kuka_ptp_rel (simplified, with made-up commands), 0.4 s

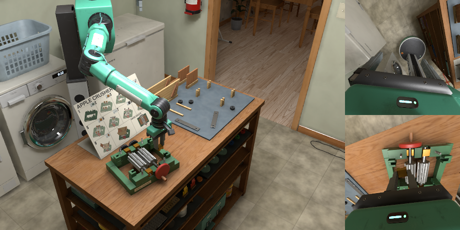R joints 82 101 -105 63 -76 74 17, 262 -878 157, -2 6 -100, -85 -53 -1, 26. L joints 109 68 -79 137 -63 104 -108, 352 278 429, -1 0 -100, 0 -100 0, 110. Torso joints 793. Base. Camera 70 -2018 1138, 18 80 -58, 98 -22 0

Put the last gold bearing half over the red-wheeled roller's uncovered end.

R: PTP_REL {A1 -3.42, A2 -6.26, A3 -8.04, A4 -13.57, A5 12.22, A6 -4.52, A7 -6.09}
R: GRIP(12.2)
L: PTP_REL {A1 0.01, A2 0.10, A3 0.03, A4 0.06, A5 0.03, A6 0.01, A7 -0.03}
